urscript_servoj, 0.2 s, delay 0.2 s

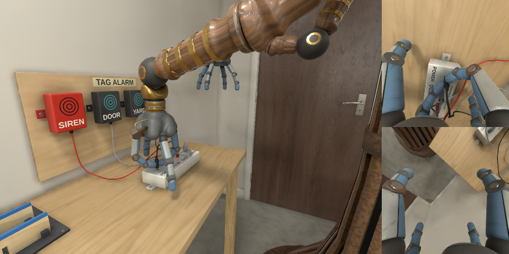R joints -62 23 43 97 -15 -112 -2, 585 43 292, 1 3 -100, 95 30 2, 195, tips 0 -110 179, 109 0 179, 0 109 179, -109 0 179. L joints -56 -33 61 93 30 -73 -107, 399 515 54, 7 -1 -100, 17 99 0, 6, tips 0 12 162, 114 0 177, 0 -14 162, -114 0 177. Torso joints 731. Base. Camera -78 767 302, 75 -62 -23, -64 -77 -1
servoj([-1.0797, 0.3936, 0.7475, 1.6998, -0.2614, -1.9582, -0.0407]) # right
rq_move(0) # right
set_thumb([0.000, -0.110, 0.179]) # right
set_index([0.109, 0.000, 0.179]) # right
set_middle([0.000, 0.109, 0.179]) # right
set_ring([-0.109, 0.000, 0.179]) # right
servoj([-0.9821, -0.5711, 1.0618, 1.6293, 0.5228, -1.2799, -1.8656]) # left
rq_move(247) # left
set_thumb([0.000, 0.012, 0.162]) # left
set_index([0.114, 0.000, 0.177]) # left
set_middle([0.000, -0.014, 0.162]) # left
set_ring([-0.114, 0.000, 0.177]) # left
set_torso([0.731])
set_base([0.000, 0.000, 0.0000])

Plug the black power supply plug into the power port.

servoj([-1.0792, 0.3944, 0.7473, 1.6987, -0.2619, -1.9580, -0.0409]) # right
servoj([-0.9825, -0.5690, 1.0593, 1.6224, 0.5204, -1.2744, -1.8659]) # left
rq_move(255) # left
set_thumb([0.000, -0.002, 0.150]) # left
set_index([0.116, 0.000, 0.177]) # left
set_middle([0.001, 0.007, 0.145]) # left
set_ring([-0.116, 0.000, 0.177]) # left
set_base([0.000, 0.000, 0.0002])
